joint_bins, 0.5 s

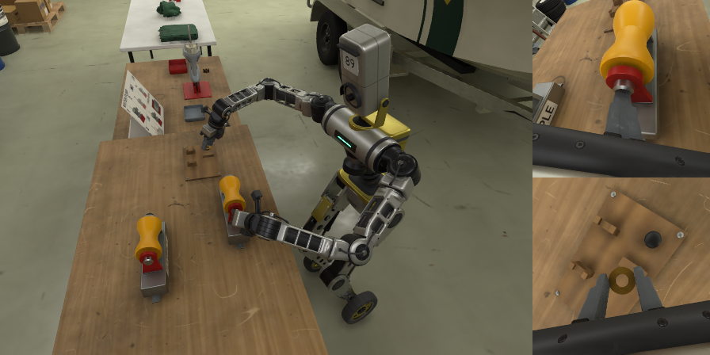R joints 77 75 -73 101 -113 85 86, 478 -450 77, 31 -24 -92, -85 -51 -15, 34. L joints 56 20 -34 76 -91 79 -85, 553 27 117, 9 -84 -53, -83 23 -50, 0. Torso joints 353. Base. Camera 845 754 961, -36 -66 -65, -88 48 1

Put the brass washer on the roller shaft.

120 141 143 144 180 85 141 0 128 128 128 128 128 128 128 1 127 128 128 128
